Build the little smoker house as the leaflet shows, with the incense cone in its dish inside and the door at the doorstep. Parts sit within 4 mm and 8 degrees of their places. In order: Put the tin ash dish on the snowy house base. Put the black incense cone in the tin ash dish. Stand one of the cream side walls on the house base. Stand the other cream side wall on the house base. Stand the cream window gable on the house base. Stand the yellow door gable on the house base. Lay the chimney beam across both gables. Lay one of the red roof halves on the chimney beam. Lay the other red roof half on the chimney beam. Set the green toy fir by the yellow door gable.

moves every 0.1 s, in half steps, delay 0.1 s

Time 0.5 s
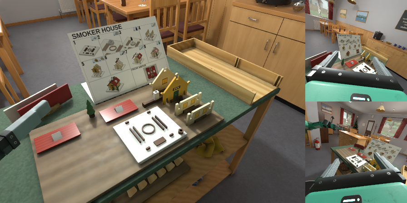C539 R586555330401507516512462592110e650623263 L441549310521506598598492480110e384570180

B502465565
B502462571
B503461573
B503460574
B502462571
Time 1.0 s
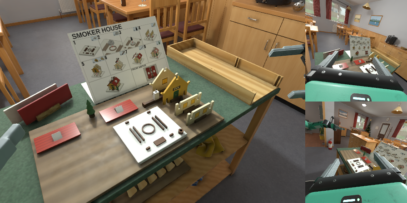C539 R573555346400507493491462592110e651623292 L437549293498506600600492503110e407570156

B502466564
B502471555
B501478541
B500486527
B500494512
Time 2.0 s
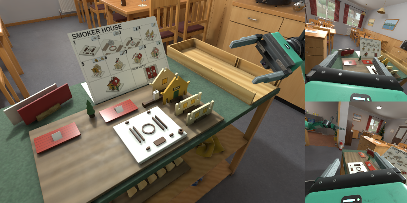C539 R558555358404507472472462588110e644623325 L436549278477506597597492524110e440571135

R500500500499500498500
R497506504499500494500
R493514508499498489500e526476514
R489522514497498484500e541462523
R484530518496498478500e551450529
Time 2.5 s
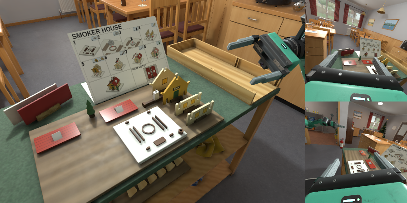C539 R557557359405512471469464588110e647620326 L436549278477506597597492524110e440570135

R483540521495498471500e555438536
R481552525495498467500e560424543
R481560526496498464500e557414546
R485568525497498461500e550406550
R489572523498500459500e542402551
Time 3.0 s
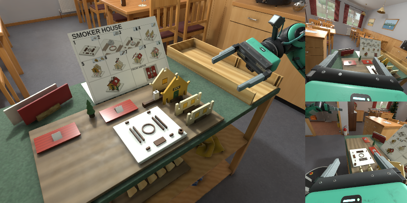C539 R551570366413537468458478588110e661603336 L436549278477506597597492524110e440571135

R492574521498500459500e533402551
R496572520498498463500e523406549
R501568515500498467500e513416542
R506560513502500471500e506426537
R507546510502500477500e501440530
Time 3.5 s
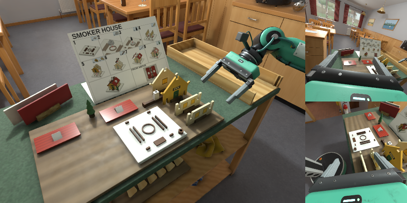C539 R550589371430563466453495588110e669578349 L436549278477506597597492524110e440571135

R507534506500500482500e498456523
R505520502501500488500
R503506501
hold
hold
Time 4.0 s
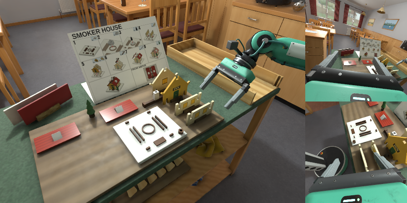C539 R551596373438571466452500588110e669569353 L436549278477506597597492524110e440570135

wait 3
R500496496
hold
hold
R502498499
hold
Re498506501
Re492526497
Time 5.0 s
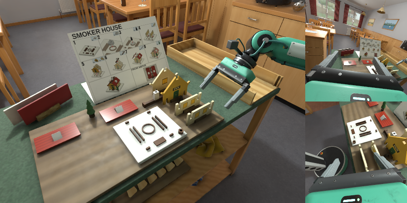C539 R550596373438571466452500588110e669569353 L436549278477506597597492524110e440570135

Re488544493
Re483550492
Re481556491
Re475560490
R501498497e471560489
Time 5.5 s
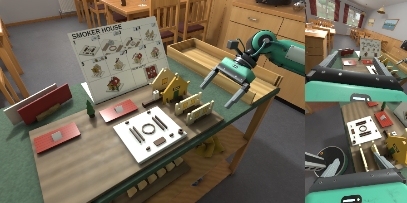C539 R551596373438571467452500588110e666580351 L436549278477506597597492524110e440571135

R501498497500498500460e468562488
R494486507500498500460e468532508
R483468526500500500460e474490534
R470454549500500500470e470458558
R455448570
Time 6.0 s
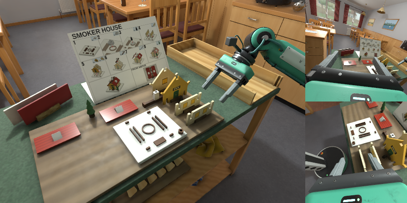C539 R549593375438571466452500588066e658589352 L436549278477506597597492524110e440571135

R454454572505492497500
R463468562511480495500
R473478550515472495500
R474482548517468494500e425488548
R474484548519468493500
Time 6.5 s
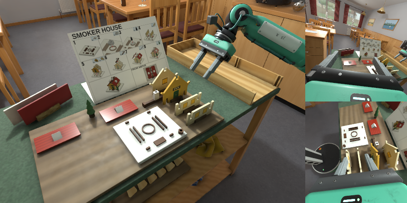C539 R538583392445575463441497580054e645576370 L436549278477506597597492524110e440571135

R474486548519468493500
R473490546516466492500e412496534
R472492548518466492500e423474534
R472494548519466493500e430466530
R475498549519468493500
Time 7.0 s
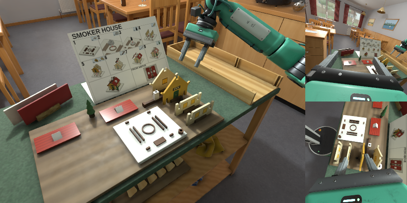C539 R531580405463584461418490557054e623573381 L436549278477506597597492524110e440570135

R475504549518468492500
R473508550518466492500
R472512548519466493500
R475518549519466493500
R476524547518468492500
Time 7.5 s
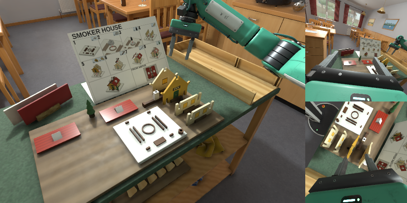C539 R523582419480592466404489527054e604567386 L436549278477506597597492524110e440570135

R477532544518468492500
R479540541519466493500
R482546537519466493500
R486552531519466493500
R490556527519466493500
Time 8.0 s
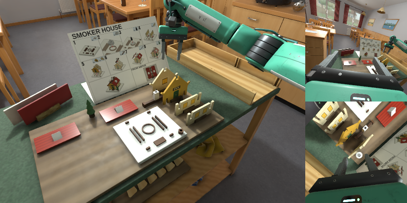C539 R517591431496597478400495496054e590563387 L436549278477506597597492524110e440570135

R491570519515472495500
R493588514
R496592506504496498500
R500574500
R500548496
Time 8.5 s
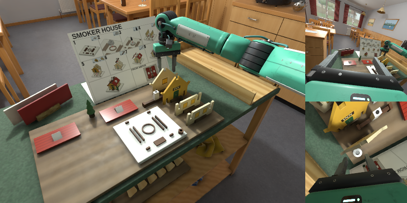C539 R514613436504599488403501476054e586569385 L436549278477506597597492524110e440570135

R503520496
hold
R502496499
hold
hold
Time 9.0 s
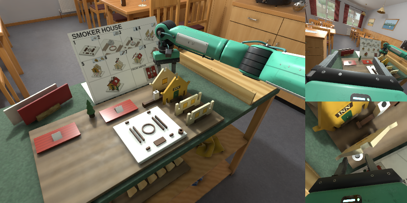C539 R514617436503599488403500476054e586570385 L436549278477506597597492524110e440570135

R496512497499500503500
R494524496500500504500
R496526495
R500520496
R503510496
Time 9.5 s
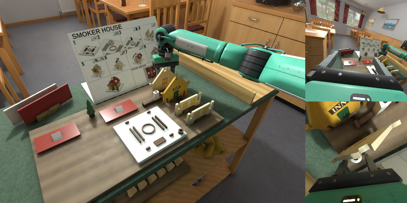C539 R513622435501599488403498476054e586572384 L436549278477506597597492524110e440570135

hold
hold
R501498497500498500475
hold
hold
hold
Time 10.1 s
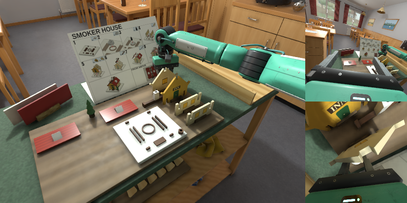C539 R513623435502599488403499476035e586573384 L436549278477506597597492524110e440570135

R502494499500502500500
R502476499500508500492
R499452498500516500500
R496434495500524500500
R494424492500532500500
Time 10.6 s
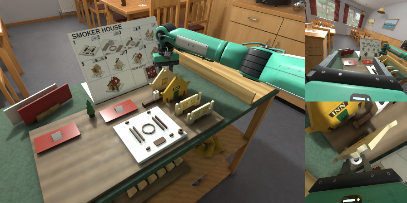C539 R513617435501599488401499484034e587570385 L436549278477506597597492524110e440570135

R489418490500536500500
R484418485500538500500
R475420479500538500500
R467426471500538500500e487460506
R459432464500538500500e486454507
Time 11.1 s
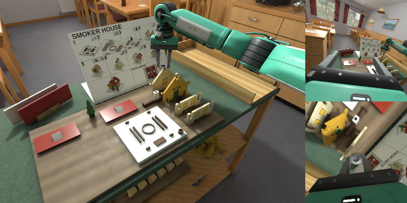C539 R509598432497599488401499514034e586564386 L436549278477506597597492524110e440570135

R455436457500538500500e485454505
R450450444500538500500e481466502
R447462439500538500500e477484498
R448478432500538500500e479492497
R453488429498538501500e484490499
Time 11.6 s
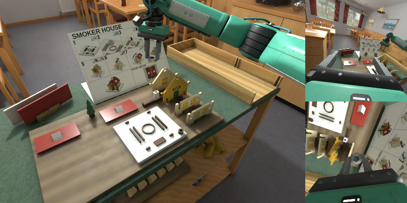C539 R497584420494599490412499547034e582555387 L436549278477506597597492524110e440570135

R463500425498538501500e493496499
R471510423500538500500e496510497
R480520423500538500500e498524496
R487526425500538500500
R496528425500538500500
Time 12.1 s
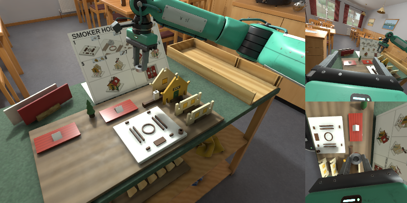C539 R487585400491599493434499575034e581556387 L436549278477506597597492524110e440570135

R503532426498538501500
R511538424498538501500
R516542426500538500500
R520544429500538500500
R524548429500538500500
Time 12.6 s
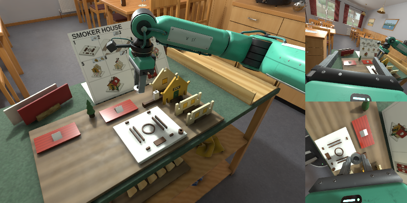C539 R488594380488599496464499593034e584563386 L436549278477506597597492524110e440570135

R528552432500540500500
R528554436500538500500
R526554448498534501500
R521552459498530501500
R513544476500522500500
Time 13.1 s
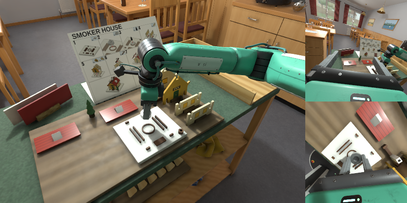C539 R494610362487599500500500600034e591574384 L436549278477506597597492524110e440570135

R507534488500512500500
R503518496
R502506499500502500500
hold
hold
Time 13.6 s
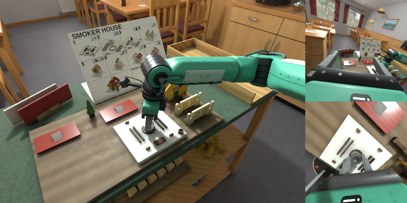C539 R495616360488599501509500600034e591576383 L435549278477506597597492524110e440570135

hold
R502500499
R502504499
R502508499
R502508499
R502506499
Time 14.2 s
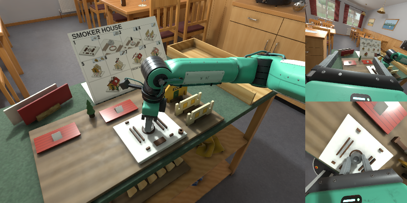C539 R495618360488599501509500600034e591576383 L436549278477506597597492524110e440570135

R502506499
R502506499
R502506499
R502504499
hold
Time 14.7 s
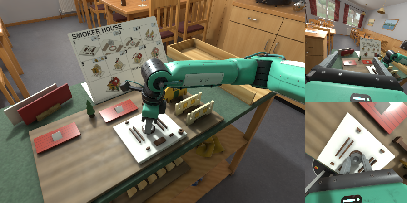C539 R495620360488599501509500600034e592577383 L435549278477506597597492524110e440570135

R502498499
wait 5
R502498499500500500513
hold
hold
hold
R503486501501502502500
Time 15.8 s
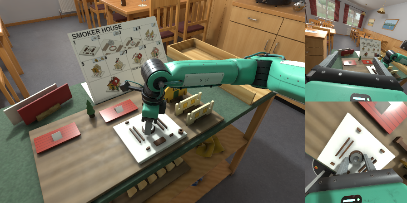C539 R495619360488599501509500600047e591577383 L436549278477506597597492524110e440570135

R508464503501508502500
R519450513502516504500
R533446529503526505500
R547456544503534507500
R554466554505538506500
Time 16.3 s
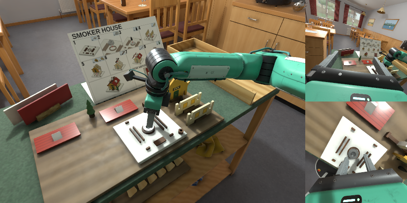C539 R499611363486599504520499598047e596574384 L435549278477506597597492524110e440570135

R558478559505538506485
R558486559503536507500
R558492559503536507500
R559496561505536506500
R557500561505536506500
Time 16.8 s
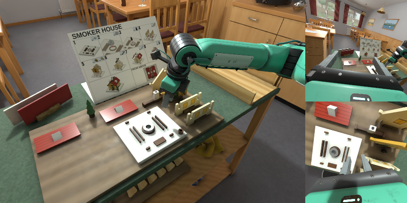C539 R514605378482597513552498585032e614568384 L436549278477506597597492524110e440570135

R557502561505536506500
R557508560505536506500
R552516559505534506500
R541524549504528505500
R524530533502520504500
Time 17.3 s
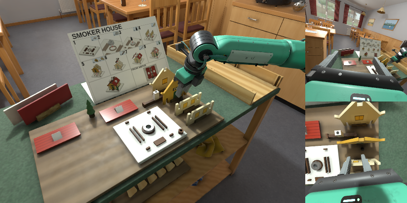C539 R528607395482596523577499564032e631564381 L436549278477506597597492524110e440570135

R508526516501512502500
hold
hold
hold
R502498499
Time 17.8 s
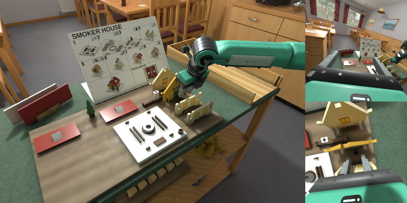C539 R531613399483595525583500555032e633564380 L436549278477506597597492524110e440570135

hold
hold
R502498499
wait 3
R495520504
R489540510501500502500
R490542511
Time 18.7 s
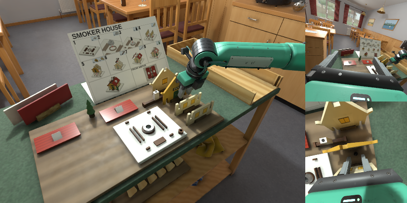C539 R530616400483595525583500555032e633565380 L436549278477506597597492524110e440570135

R494530507
R497516504
R500504500
hold
R501498497500500500478
hold
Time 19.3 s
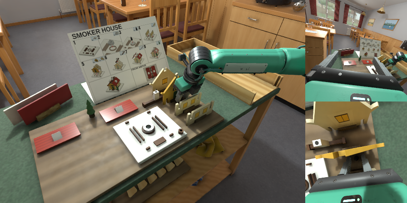C539 R528621402482595526583501556032e631568380 L436549278477506597597492524110e440570135

R502498499
hold
hold
hold
R501496497500498500500
R497482493500494500497
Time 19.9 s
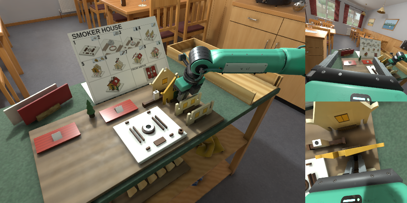C539 R529621402482595526583501556013e631567380 L436549278477506597597492524110e440570135

R489464485500490500500
R470456463500480500500e478494510
R451460439500470500500
R439466427500464500500
R437472421500462500500
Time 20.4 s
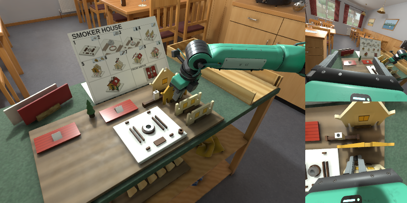C539 R519612391477595521569500572013e625568382 L436549278477506597597492524110e440571135

R436478420500464500500
R435482418500464500500
R435488418500462500500
R438492419500462500500
R445500424498466501500
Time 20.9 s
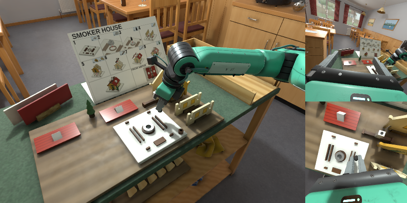C539 R504608372472595514544500590013e610572384 L436549278477506597597492524110e440571135

R452506436498472501500e442512499
R470516459500480500500
R486522480500488500500
R497518493
hold
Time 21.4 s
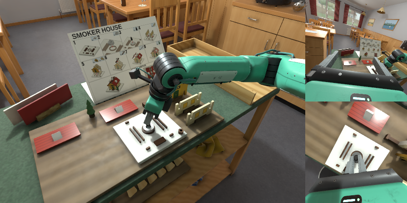C539 R495612360471595508526500597013e599576384 L435549278477506597597492524110e440570135

hold
hold
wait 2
R506502499499500503500
R508504498500500504500
R506506499
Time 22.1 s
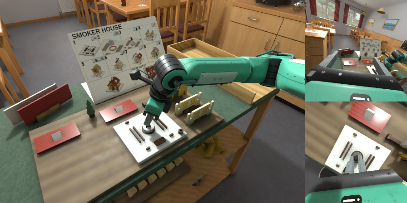C539 R495613360469595508526501597013e600576383 L435549278477506597597492524110e440570135

R502508499
R502508499
R502508499
R502508499
R502508499
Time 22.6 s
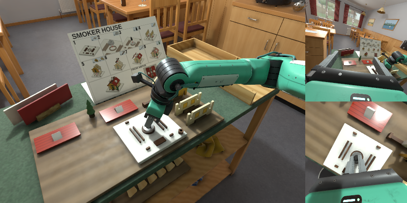C539 R495615360468595508526501597013e601577383 L435549278477506597597492524110e440570135

R502506499
R502506499
hold
hold
R502500499500500500512
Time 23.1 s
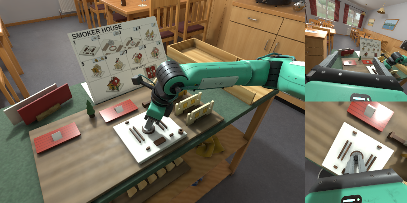C539 R495617360468595508526501597013e601578383 L436549278477506597597492524110e440570135

hold
hold
hold
R503494501
R510474498500498500500
R520452500500494500500
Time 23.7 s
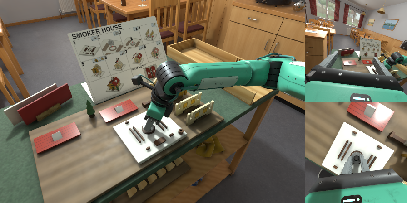C539 R495617360469595508526501597025e601578383 L436549278477506597597492524110e440570135

R535448513500484500500
R546458527500472500500
R556466540500466500500
R561474546499464498500
R563478550500462500500
